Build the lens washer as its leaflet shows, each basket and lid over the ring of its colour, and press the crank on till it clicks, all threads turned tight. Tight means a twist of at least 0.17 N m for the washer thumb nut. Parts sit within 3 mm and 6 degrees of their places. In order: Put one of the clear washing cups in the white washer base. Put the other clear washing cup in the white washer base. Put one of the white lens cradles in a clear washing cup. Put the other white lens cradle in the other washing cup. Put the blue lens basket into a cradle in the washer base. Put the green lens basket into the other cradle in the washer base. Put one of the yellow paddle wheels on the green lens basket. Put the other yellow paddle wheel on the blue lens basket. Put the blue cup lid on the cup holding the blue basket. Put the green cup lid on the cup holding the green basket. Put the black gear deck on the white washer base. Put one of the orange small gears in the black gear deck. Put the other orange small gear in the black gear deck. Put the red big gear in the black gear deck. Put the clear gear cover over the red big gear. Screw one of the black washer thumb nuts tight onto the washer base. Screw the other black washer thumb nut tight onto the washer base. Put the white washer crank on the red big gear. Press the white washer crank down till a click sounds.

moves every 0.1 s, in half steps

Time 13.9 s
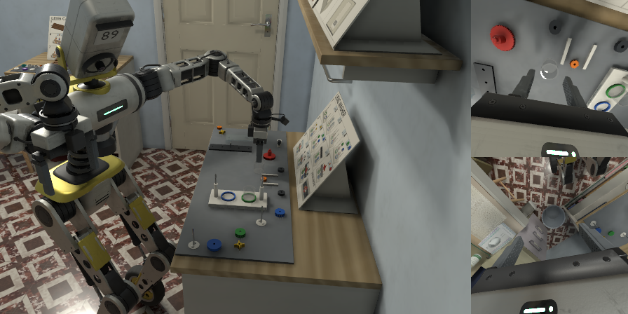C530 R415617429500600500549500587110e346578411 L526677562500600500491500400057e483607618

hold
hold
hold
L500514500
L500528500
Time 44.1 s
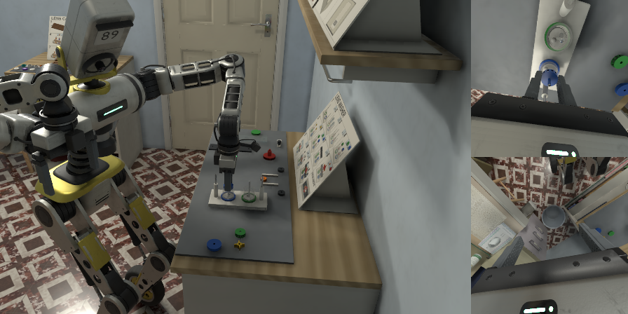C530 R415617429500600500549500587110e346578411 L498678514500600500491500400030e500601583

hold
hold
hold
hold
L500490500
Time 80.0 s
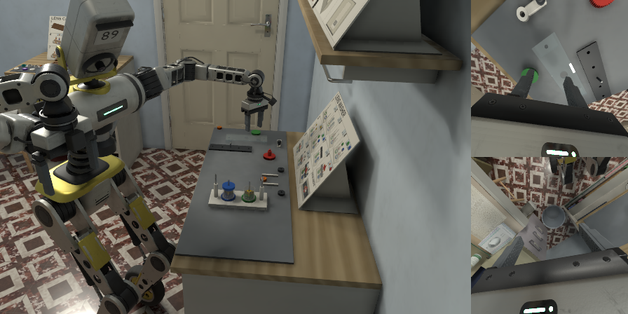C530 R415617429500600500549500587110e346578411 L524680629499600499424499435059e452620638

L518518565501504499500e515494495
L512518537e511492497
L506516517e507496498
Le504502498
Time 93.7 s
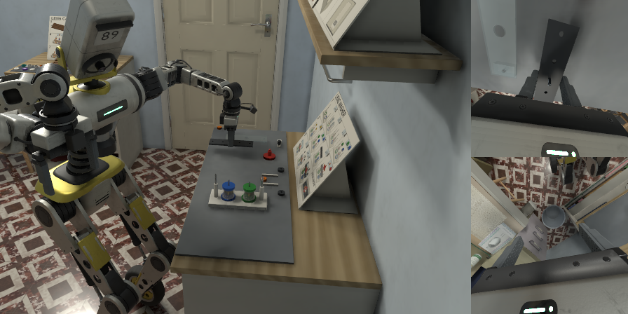C530 R415617429500600500549500587110e346578411 L499682598500600500491500400043e442624641

L509456398e583474480
L510464391e597458471
L510470388
L509474387
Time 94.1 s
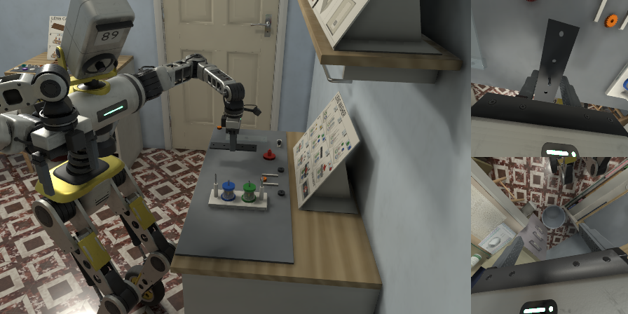C530 R415617429500600500549500587110e346578411 L502673571500600501491501400043e462615634

L510470388
L510470388e590442423
L510472388e582440415
L510470388
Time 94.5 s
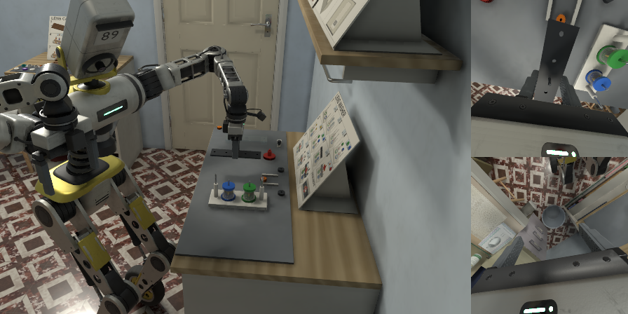C530 R415617429500600500549500587110e346578411 L504667546500600501491501400043e483603617

L509472389
L509474389
L509478392
L508490408
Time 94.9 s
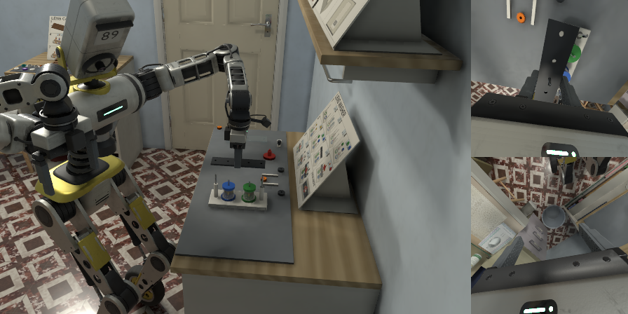C530 R415617429500600500549500587110e346578411 L506662522500600501491500400043e495595595

L505500428
L505510455
L504514479e505498477
L503510494
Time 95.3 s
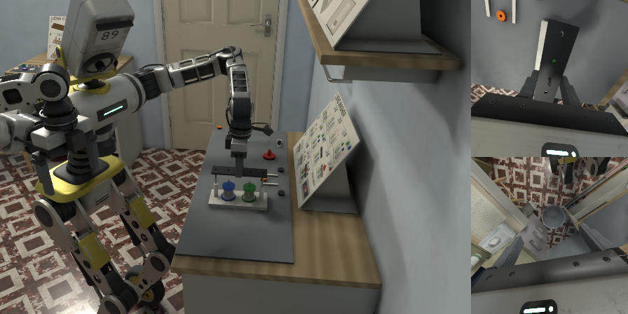C530 R415617429500600500549500587110e346578411 L507664513500600500491500400043e498594584

hold
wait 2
L499502501
L499506501
L500510500500498500500
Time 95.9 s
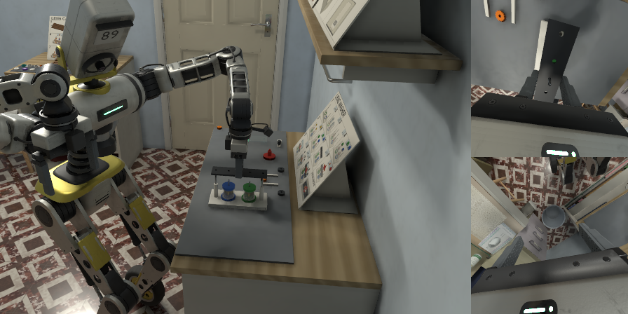C530 R415617429500600500549500587110e346578411 L506664514500600500491500400043e498594584

L500510500
L500510500
L499510499
L499512499
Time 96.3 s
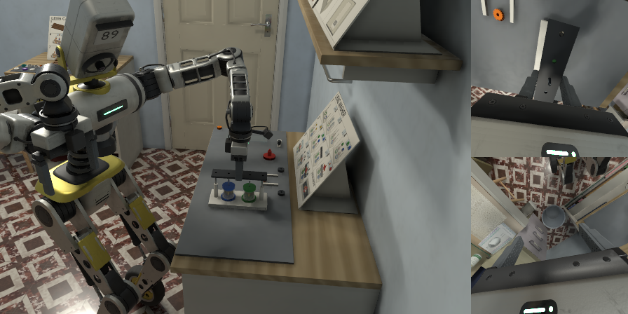C530 R415617429500600500549500587110e346578411 L506667514500600500492500400043e498595583

L500512500
L501510501
L500510500
L500510500
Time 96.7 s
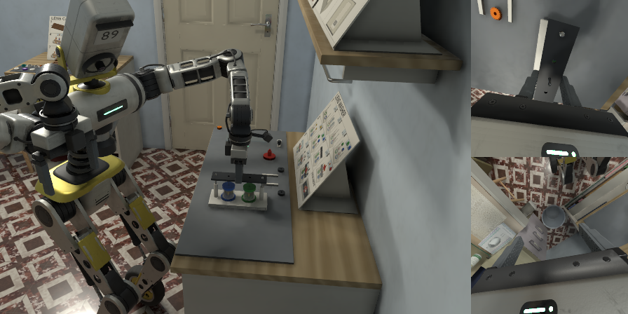C530 R415617429500600500549500587110e346578411 L506670514500600500492500400043e499597583

L500510500
L500510500
L500512500
L500512500
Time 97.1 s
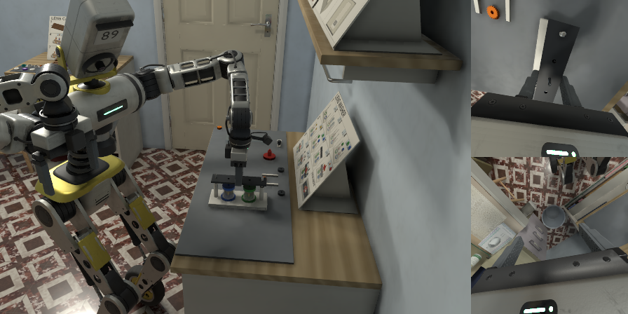C530 R415617429500600500549500587110e346578411 L506672514500600500492500400043e499598583

L500510500
L500510500
L500512500
L500512500
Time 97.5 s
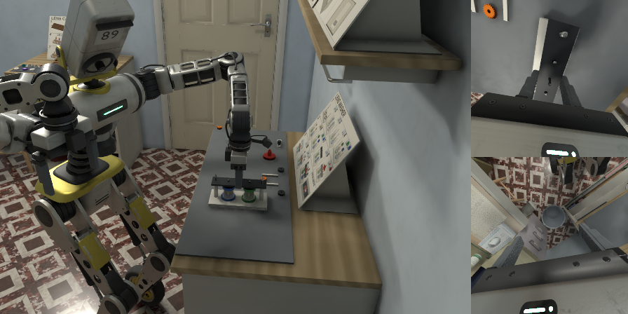C530 R415617429500600500549500587110e346578411 L506675514500600500492500400043e499599582

L500510500
hold
hold
L500502500500500500515
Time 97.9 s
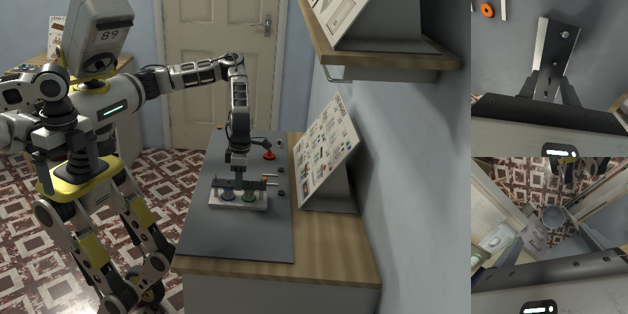C530 R415617429500600500549500587110e346578411 L506676514500600500492500400043e500599582

hold
hold
hold
L500496500
L500486500
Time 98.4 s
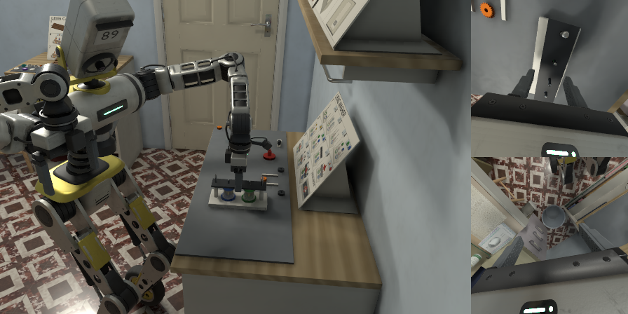C530 R415617429500600500549500587110e346578411 L506676514500600500492500400058e500599582

L501470501500504500500
L506450508500518500500
L512438520500534500500
L525454538500546500500
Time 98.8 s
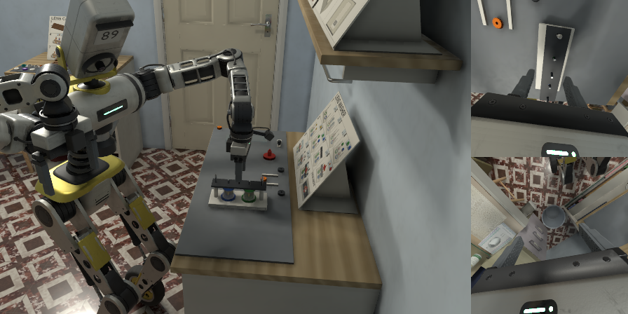C530 R415617429500600500549500587110e346578411 L508666516500600500478500402058e498596586

L538482553500556500477e485496547
L545506563500568500500
L545520565500576500500
L545528568500578500500
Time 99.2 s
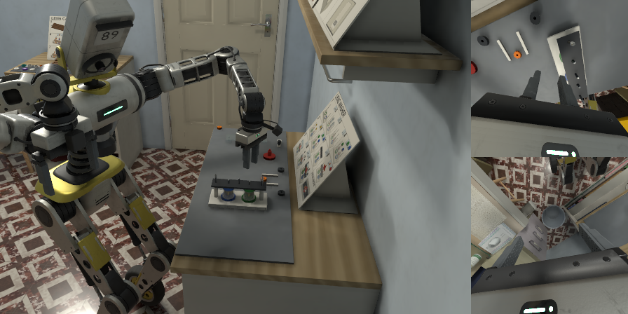C530 R415617429500600500549500587110e346578411 L517666529500600499434499425035e495598597

L548530568501578499500
L547540567501578499500
L542550560500574500500
L531558543500556500500
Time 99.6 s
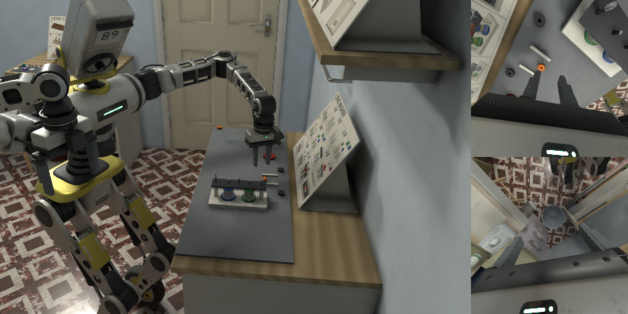C530 R415617429500600500549500587110e346578411 L527674543500600500404500474035e492604605

L516560524501538499500
L507546510501520499500
L501528501500506500500e504502493
L500512500
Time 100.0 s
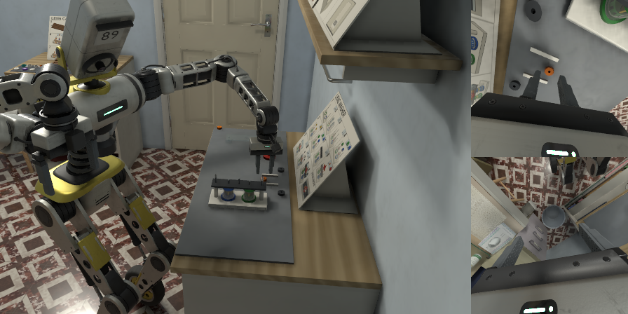C530 R415617429500600500549500587110e346578411 L529685547500600500400500492035e493607604

L500502500
hold
hold
L500510500
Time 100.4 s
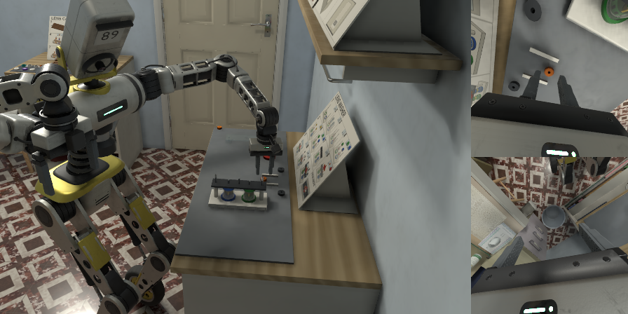C530 R415617429500600500549500587110e346578411 L529685547500600500400500491035e493607604

L500520500
L501526501
L501524501
L501518499
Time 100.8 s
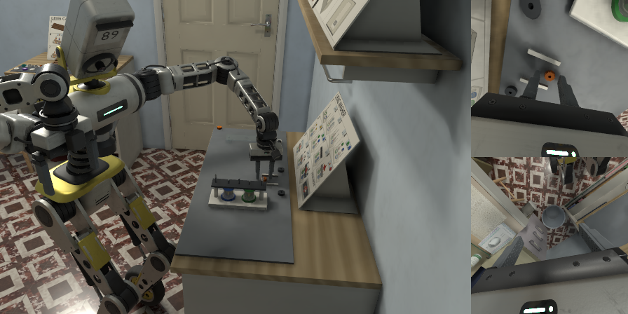C530 R415617429500600500549500587110e346578411 L530690547500600500400500491035e493609603

L499512499
L500508500
L500504500
hold
L500500500500500500475
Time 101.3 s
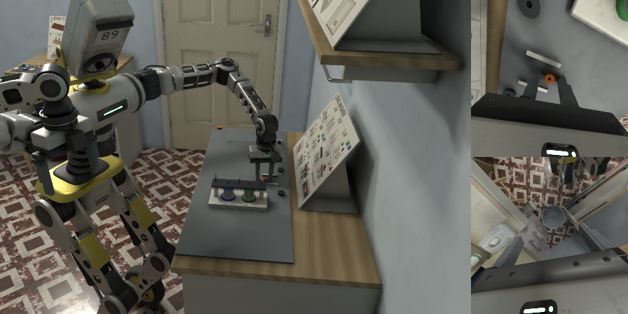C530 R415617429500600500549500587110e346578411 L529692547500600500400500491035e493610603

L500500500
hold
hold
hold
hold
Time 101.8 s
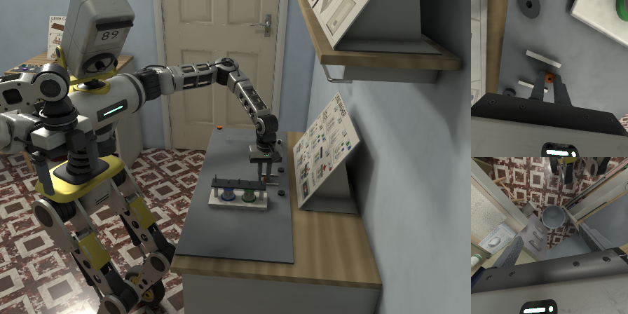C530 R415617429500600500549500587110e346578411 L529692547500600500400500491018e494610603

L500486497500496500500
L497468494500490500500
L493446482500466500500
L485434466500442500500
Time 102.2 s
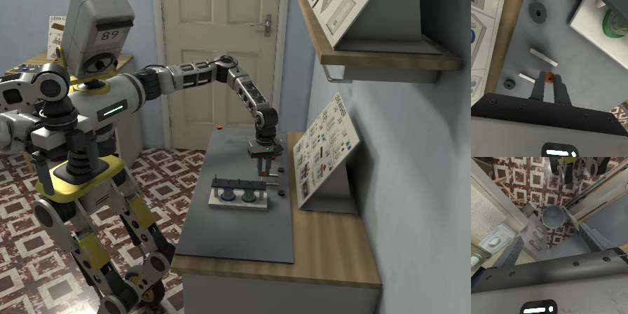C530 R415617429500600500549500587110e346578411 L528683544500600500404500472018e493607603

L481436454500428500500
L478448448500422500500e511472471
L476460444500420500500e513474463
L475466440500420500500e513476460
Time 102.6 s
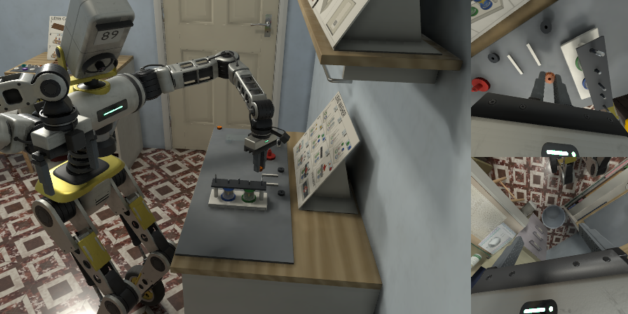C530 R415617429500600500549500587110e346578411 L524673533500600500430500429018e495602598

L473468436500418500500e513476454
L469470431499422501500
L470480433499436501500
L473490438500452500500
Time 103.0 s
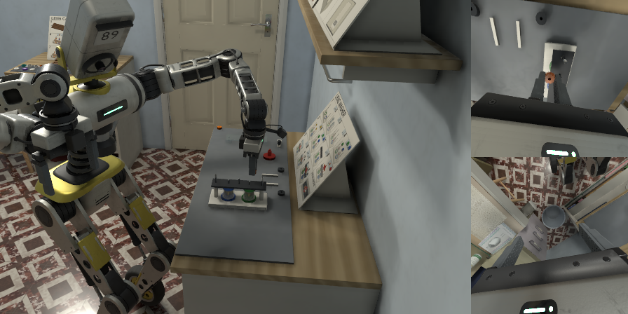C530 R415617429500600500549500587110e346578411 L517667517500600500483500401018e498597587

L482502458500472500500
L492512479
L498510493
L499504499
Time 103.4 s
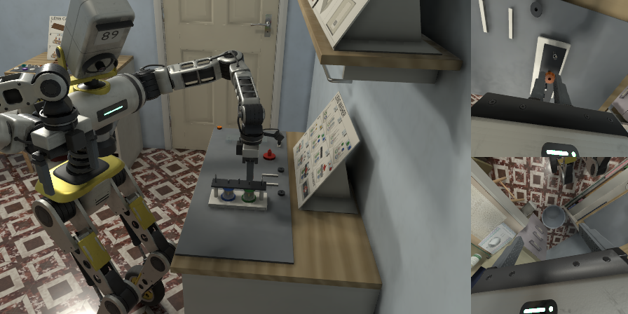C530 R415617429500600500549500587110e346578411 L515668513500600500492500400018e499597581

hold
hold
hold
L500504500
L500506500
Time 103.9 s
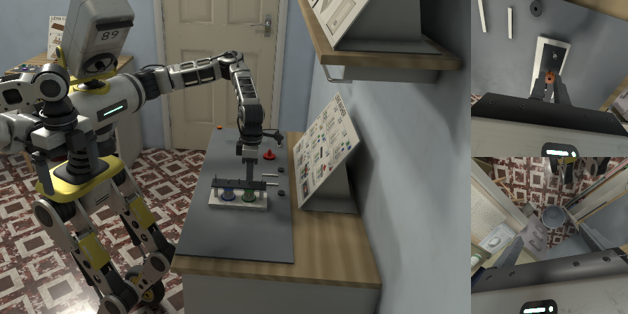C530 R415617429500600500549500587110e346578411 L515669513500600500491500400018e499597581

L500508500
L500510500
L500512500
L500512500
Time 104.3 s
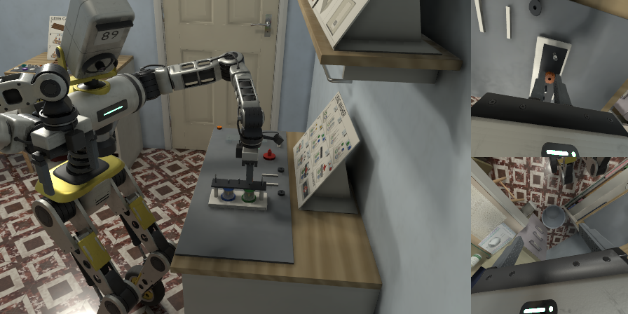C530 R415617429500600500549500587110e346578411 L515671513500600500491500400018e499598581

L500510500
L499510501
L500512500
L500512500
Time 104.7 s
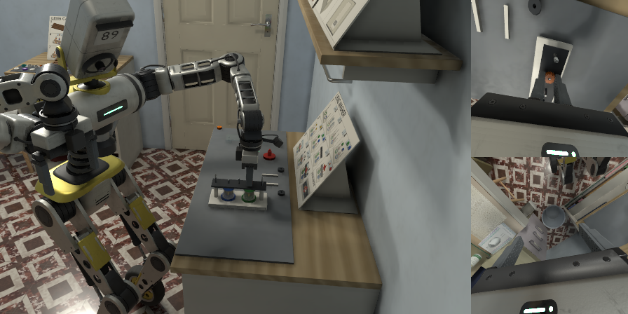C530 R415617429500600500549500587110e346578411 L515673513500600500491500400018e500600581

hold
hold
L500500500500500500516
hold
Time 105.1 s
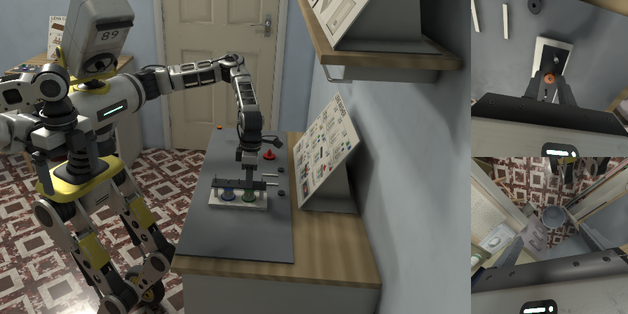C530 R415617429500600500549500587110e346578411 L515674513500600500491500400034e500600581

hold
hold
hold
L500486500
L500472503
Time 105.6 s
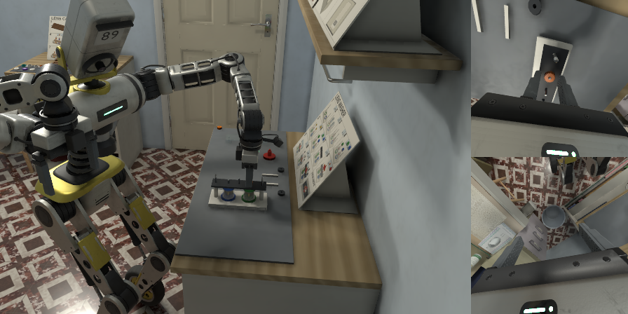C530 R415617429500600500549500587110e346578411 L515672513500600500491500400034e500599581

L498462517
L492464537500500500503
L487482565
L481502592e472504587
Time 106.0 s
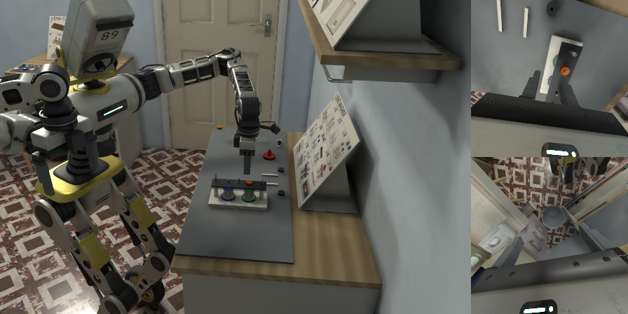C530 R415617429500600500549500587110e346578411 L513666524500600500491500400037e497597590

L477512608e460512603
L476514612e450522604
L476514615
L476514615
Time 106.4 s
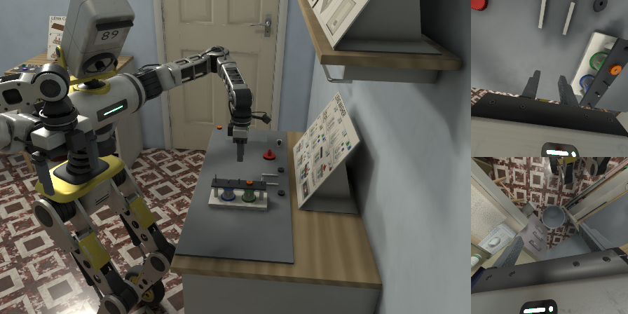C530 R415617429500600500549500587110e346578411 L507669549500600499491499400037e486602614

L476514615
L476514615
L476514615
L479514615
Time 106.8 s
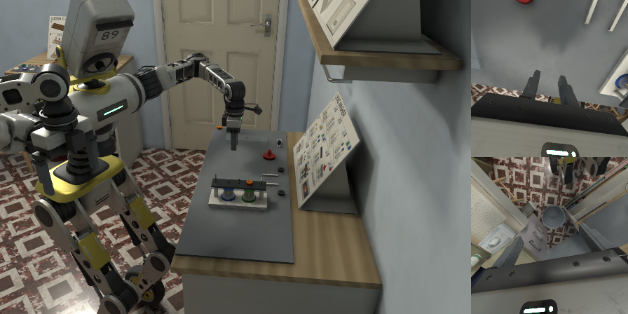C530 R415617429500600500549500587110e346578411 L502672574500600499491499400037e465614633

L477514617e392556543
L477514617e393552531
L477514617e396546519
L477514617e405532509
